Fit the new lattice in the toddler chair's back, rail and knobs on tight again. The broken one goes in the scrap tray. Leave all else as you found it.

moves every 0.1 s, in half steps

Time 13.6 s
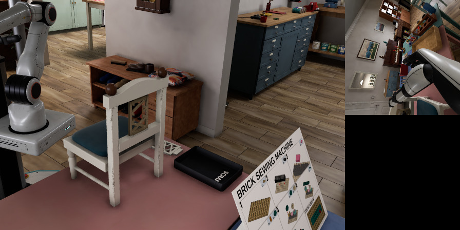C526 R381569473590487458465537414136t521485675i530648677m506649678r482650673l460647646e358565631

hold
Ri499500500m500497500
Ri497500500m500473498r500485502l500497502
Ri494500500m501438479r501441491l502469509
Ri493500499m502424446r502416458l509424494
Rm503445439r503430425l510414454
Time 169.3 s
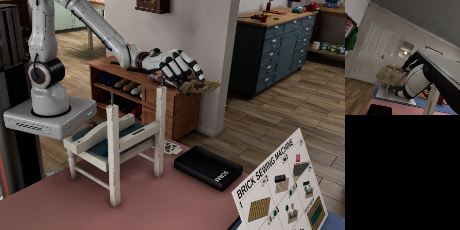C526 R525604521570563467537428441048t522519676i521615678m509564589r486560580l469559573e381528580

R530578491540536490500
R526584487537538493500
R523588484536542494500
R522590483536546494500
R522588485534548493500t500520498r500502499
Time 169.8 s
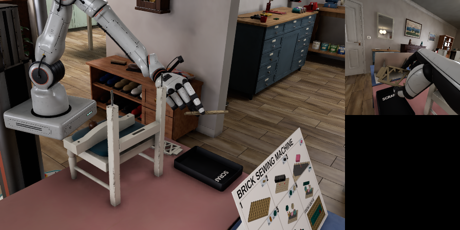C526 R531628517561571465503453412048t521519676i521615678m509564589r486560580l469559573e404534578

R522590485534550493500
R523588484534552493500
R522588483534554493500
R519586485536554492500
R518580487534550490500
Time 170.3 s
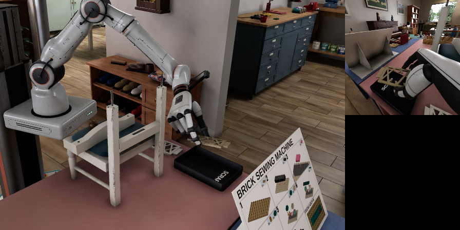C526 R536651513550578462459482411048t520519676i521615678m509564589r486561579l469559572e430548577

R513564488530542491500
R507546490523532495500
R505526493514518498500
R502510496507506499500
hold
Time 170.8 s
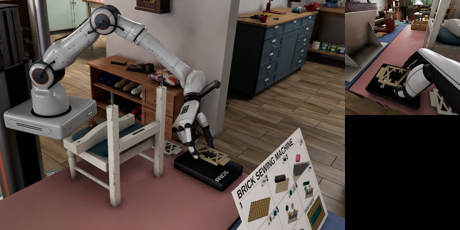C526 R538662511544582464437500422048t520519676i521615678m509564589r486561579l469559572e440558574

hold
R497498500
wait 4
R496496498
hold
hold
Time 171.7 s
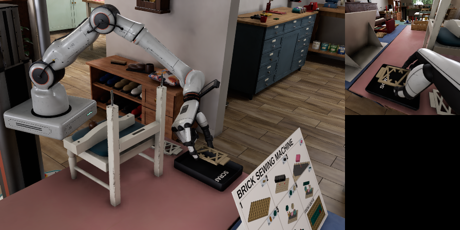C526 R538662511544582464437500422048t520519676i521615678m509564589r486561579l469559572e439557574

R499498499
hold
R499498499
R506508492504500504500
R515518484509500510500
R515532484511500512500
R510538488507500507500
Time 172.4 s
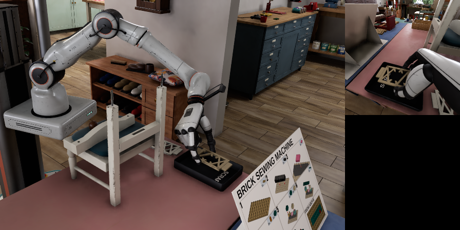C526 R540667509539587469437500422048t520519676i521615678m509564589r486561579l469559572e443562571

R505538493503500503500
R501534499
R499526501
R499518501t502516498i501484498
R497510500t501506500i501494500
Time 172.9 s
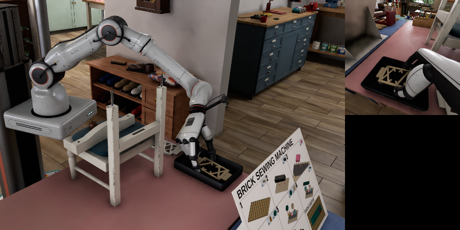C526 R541676508537588470437500422048t520519676i521615678m509564589r486561579l469559572e447567570

R497504500t500499500i500501500
Rt499499500i500501500
R500498500t499498500i500501500
Rt499497500i500501500
Rt499494500i500504500m500500502r500499501l500499501
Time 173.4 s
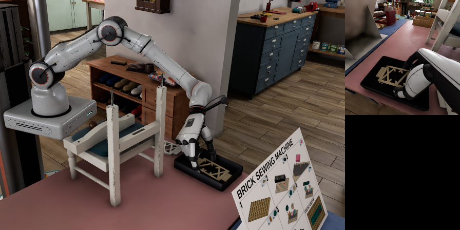C526 R541676508537588470437500422052t521517677i521617678m509564589r486561579l469559572e447568570

R497498500t500495500m500499508r500498506l501497504
Rt500495500i500501500m500497510r500498505l500498504
R497496500m500498511r500498509l501498508
R497484500t500499500m500500508r500499506
R497468500t501501500r500500505l501500504
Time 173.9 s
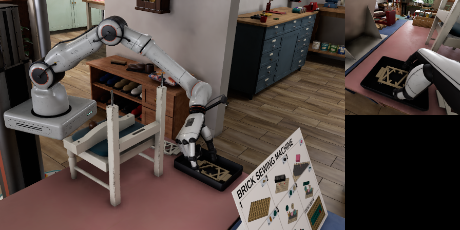C526 R541675508537588470437500422058t521511677i521620678m509561603r486558589l469556581e446567570

R497450500t501502500r500500503l501500502
R493442498m500500501r500500503l501500502
R483442496
R472448496t500501500m500500501r500499502l500500502
R470458497
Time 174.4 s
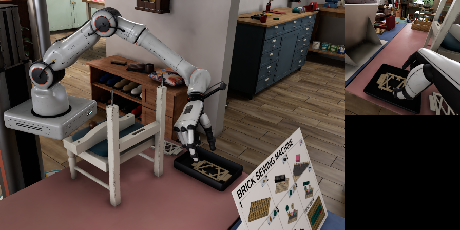C526 R537661508538588470437500422056t521513677i521620678m509562605r486558593l470556584e440559571

R473470497
R485486498
hold
hold
hold
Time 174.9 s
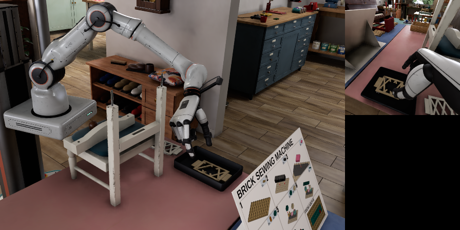C526 R534657508537588470437500422056t522513677i521620678m509562605r486557594l469556585e437555571

hold
Rt500498500i500504500
Rt500489501i500513501
Rt500479501i500521500
Rt500476499i500520499
Rt500483497i500515497
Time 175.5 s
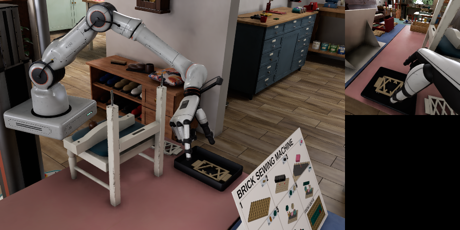C526 R534657508537588470437500422092t521490677i521644678m509562605r486557594l469556585e437555571

hold
hold
Rt500499500
hold
hold
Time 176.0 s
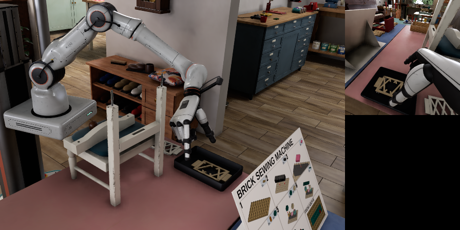C526 R534657508537588470437500422100t521484675i521649676m509562605r486557594l469556585e437555571

R487506515t500510501i500496501
R473514533t500512502i500490502
R455520555497500500500t500511501i500489502
R441524568496498498500t500511500i500488501
R425522575496498496500t500510500i500489500
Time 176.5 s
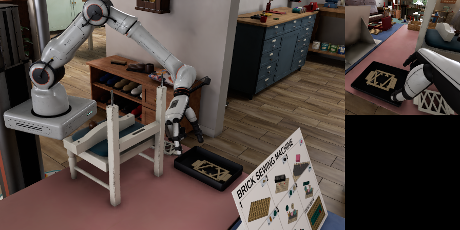C526 R525662518538587468438499422078t521499677i521636678m509562605r486557594l469556585e432550576

R413516577496498496500t500510500i500490500
R410514580496496496500t500504500i500490500
R415514579497496494500t500503500i500497500
R425516575499494496500t500503500i500497500
R438518571500492497500i500498500
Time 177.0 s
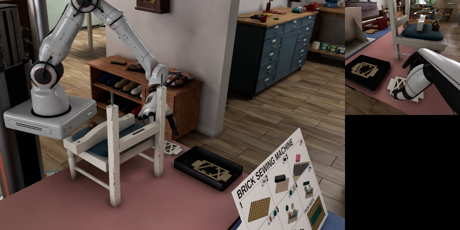C526 R501666542546582467442500418062t521509677i521623678m509562605r486557594l469556585e419540585

R457516556500492497500t500503500
R473512539t500503500i500497500m500500499l501500499
R487506518501498501500t500501500i500500499m499500500l501500500
R496502504t500504500i500497500m500500499
Rt501512500i501489500m500500496r500500496l500500497
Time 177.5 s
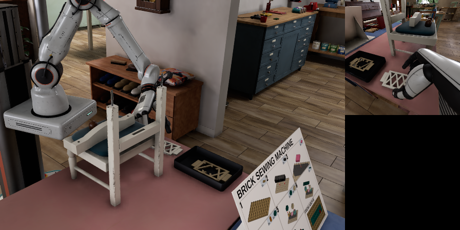C526 R496668549548582468445500417058t521512677i521620678m508562605r486557594l470556584e416539589

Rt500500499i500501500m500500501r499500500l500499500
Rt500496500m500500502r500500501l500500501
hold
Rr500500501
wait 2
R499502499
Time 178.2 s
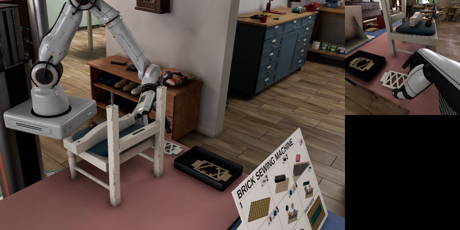C526 R497669549548582468445500417059t521511677i521621678m509562606r486557594l470556585e416539589

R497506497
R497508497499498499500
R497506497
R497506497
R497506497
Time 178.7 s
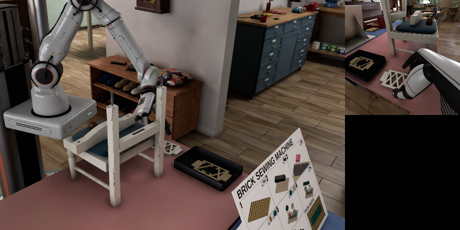C526 R496671548548582468445500416059t522511677i521621678m509562606r486557594l470556585e417539589

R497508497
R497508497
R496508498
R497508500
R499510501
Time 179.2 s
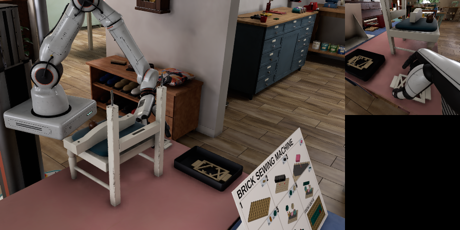C526 R496673548548582468445500416059t522511677i521621678m509562606r486557594l470556585e419540589

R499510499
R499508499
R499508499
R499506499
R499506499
